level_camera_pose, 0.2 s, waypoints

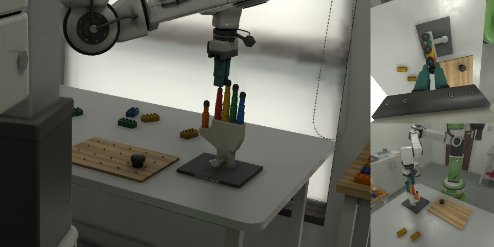R 129 388 1697, 0 100 -1, -51 -1 -86, 17. Base. Camera 651, 2 29 96, 100 -6 0
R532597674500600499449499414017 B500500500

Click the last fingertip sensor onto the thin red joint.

R532597674500600499441499419000
